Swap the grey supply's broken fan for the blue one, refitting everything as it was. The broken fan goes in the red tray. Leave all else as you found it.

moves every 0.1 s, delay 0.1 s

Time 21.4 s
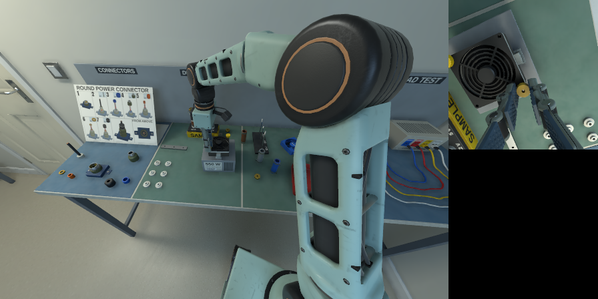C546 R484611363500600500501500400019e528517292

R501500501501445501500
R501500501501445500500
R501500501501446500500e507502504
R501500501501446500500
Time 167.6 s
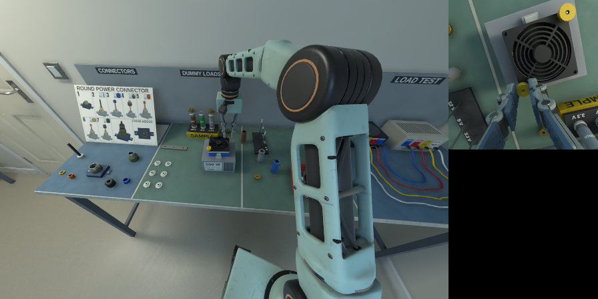C546 R506612383500600500404500529018e531523301

R500500500499554500500
R500500500499555500500
R500500500500554499500
R500500500500554499500
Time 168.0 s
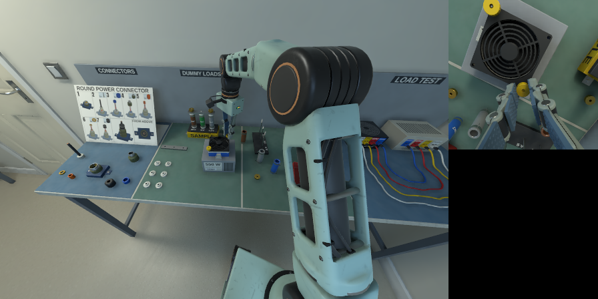C546 R506612383499600500455500589018e526523300

R500500500499555500500
R500500500499554500500
R499500500499554499500
R499500500499554499500
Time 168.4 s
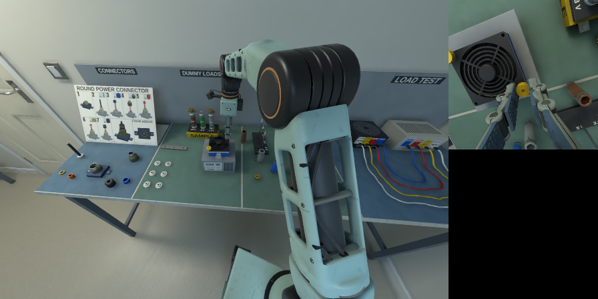C546 R506612383500600500534500594018e522523299

R499500500499554500500
R500499500500551500500
R499499500500532500500
hold
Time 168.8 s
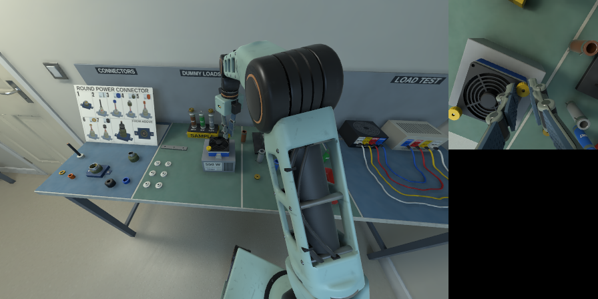C546 R506612383500600500585500552018e518523298

hold
R500499500500500500500
R500499500500499500510
R499500500500496500500
R500500500500491500500
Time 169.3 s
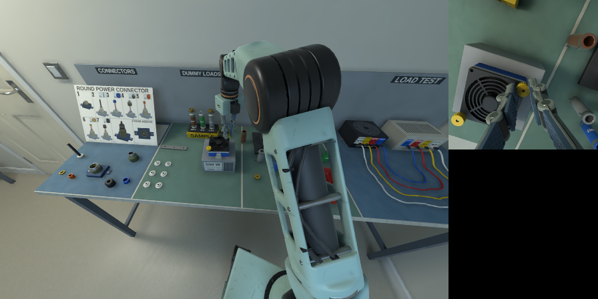C546 R506612383500600500585500553027e518523298

R501501500500473500500
R501500500500455500500
R500500500500448500500
R500500500500446500500
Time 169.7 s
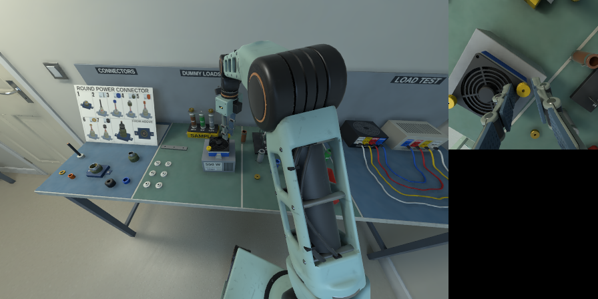C546 R506612383500600500543500590028e521523299

R500500500501446500500
R500500500501446500500
R500500499500445500500
R500500500500446500500
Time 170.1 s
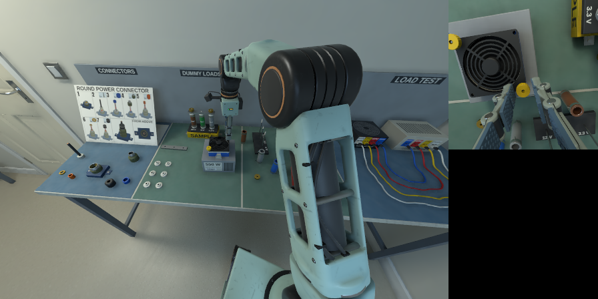C546 R506612383500600500474500597028e525523299

R501500500500446500500
R501500500500446500500
R500500500500445501500
R500500500500445501500
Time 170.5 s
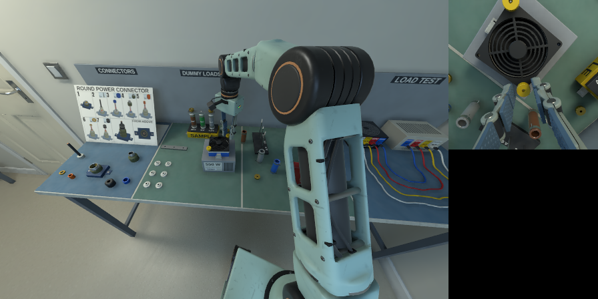C546 R506612383500600500412500548028e530523301

R500500500500446500500
R500501500501445500500
R500501500501446500500
R501500500500446500500
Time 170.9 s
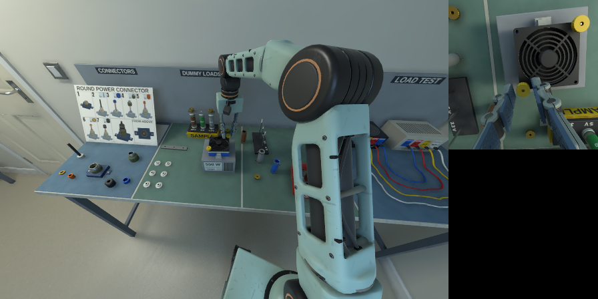C546 R506612383500600500405500469028e534523302

R500499500500445500500
R500500500500446500500
R500500499500445500500
R500500500500445500500e514505505
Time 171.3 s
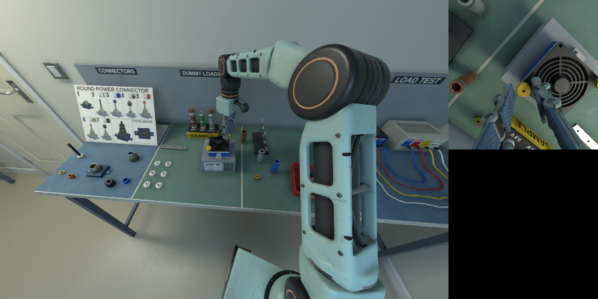C546 R506612383500600500457500410028e539525304

R500500500501445501500
R501500500501447501500
R500500500500446500500
R500500500500446500500
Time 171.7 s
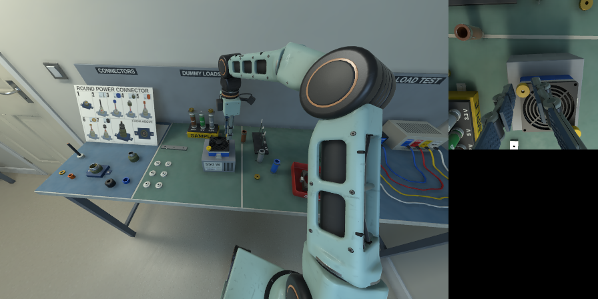C546 R506612383500600500536500407028e544527306

R500500500500445500500
R500501500501445500500
R500501500501446500500
R500500500500450500483
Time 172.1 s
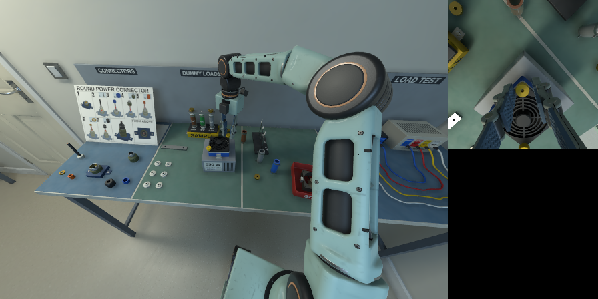C546 R506612383500600500593500463028e549529307

R500500500500472500500
R500500501500498501500
R501500500500525500500
R501500500499545500500
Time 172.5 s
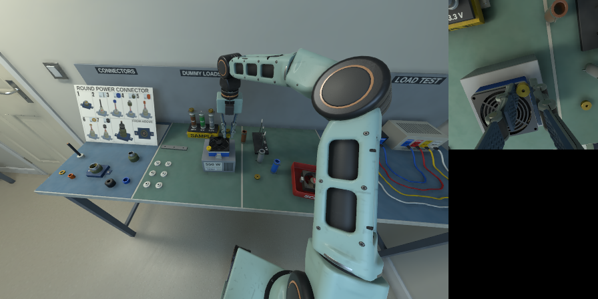C546 R506612383499600500599501490019e549530308

R501500500499554499500
R501500500499555499500
R501500500500555499500
R501500500500555499500
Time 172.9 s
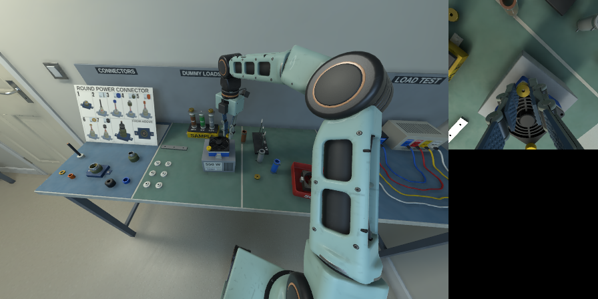C546 R506612383499600500563500422019e545527306

R501500500499554499500
R501500500499554499500
R500499500499555499500
R500499500499554499500
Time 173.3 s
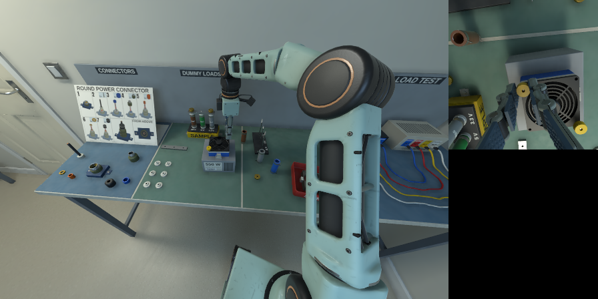C546 R506612383499600500487500401019e540525303

R500499500499555500500
R500499500499554500500
R500499500499554500500
R500499500499555500500
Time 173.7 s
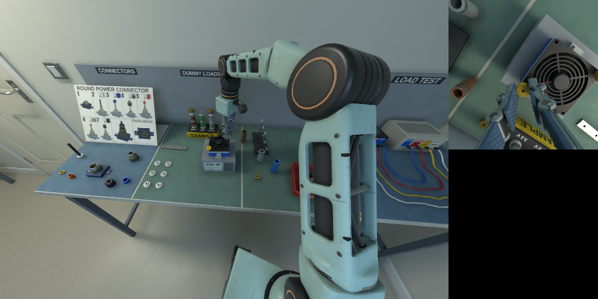C546 R506612383500600500419500441019e535524302

R500499500499554500500
R500499500499554500500
R500499500500554500500
R500499500500555500500
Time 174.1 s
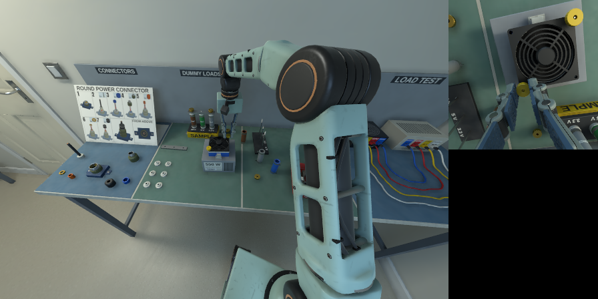C546 R506612383500600500402500519019e530523301

R500499500500554500500
R500499500500554500500
R500499500499554500500e493501498
R500499500499554500500
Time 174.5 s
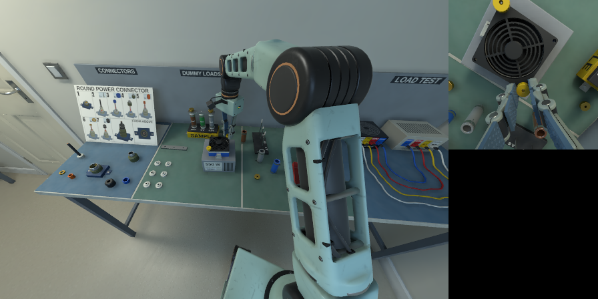C546 R506612383499600500455500590019e526523300

R500499500499554500500
R499499500499555499500
R499499500499554499500
R499499500499554500500
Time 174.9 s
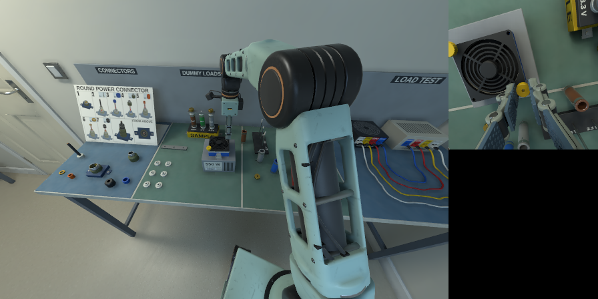C546 R506612383500600500524500597019e522523298

R499499500500554500500
R499499500500550500500
R499499500499531500500
R499499500499511500500
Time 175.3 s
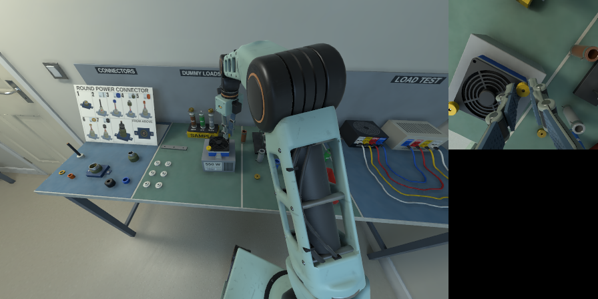C546 R506612383500600500584500554019e518523298

R499499500500502500500
hold
hold
R500499500500496500510
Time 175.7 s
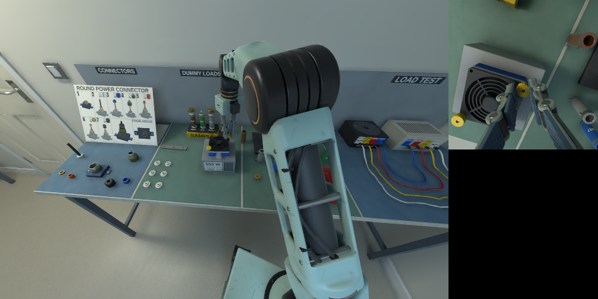C546 R506612383500600500586500550019e518523298

R499500500500489500509
R500500500500472500500
R501501500500455500500
R501500500501447500500
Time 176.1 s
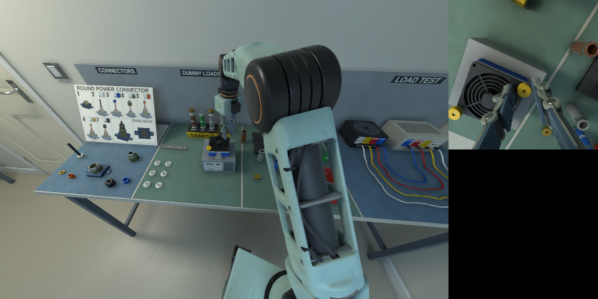C546 R506612383500600500568500573028e520523298

R500500499501445500500
R500500499500446500500
R500500500500446500500
R500500501500445501500
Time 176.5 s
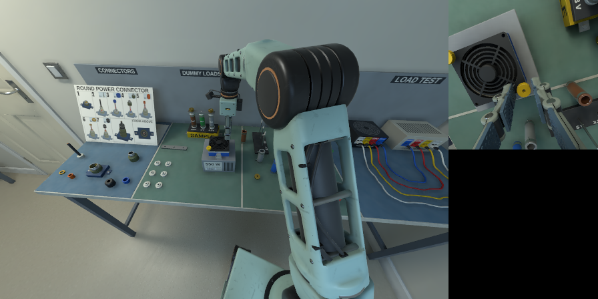C546 R506612383500600500494500600028e524523299

R500500500500446501500
R501500500500446500500
R501500500500445500500
R500500500500447500500
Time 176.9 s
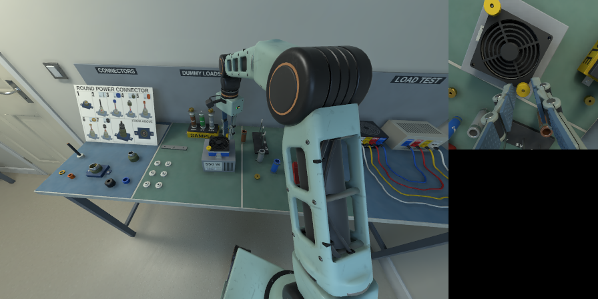C546 R506611383500600500423500564028e529523300

R500501500501446500500
R500500500501445500500
R500500500500446500500
R500500500500446500500
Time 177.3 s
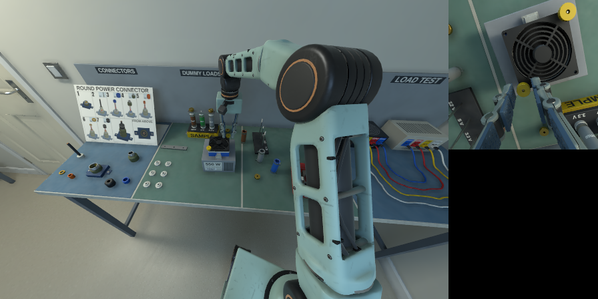C546 R506611383500600500401500488028e533523302

R500500500500446500500
R500500500500445500500
R500500500500446500500
R501500500500445501500
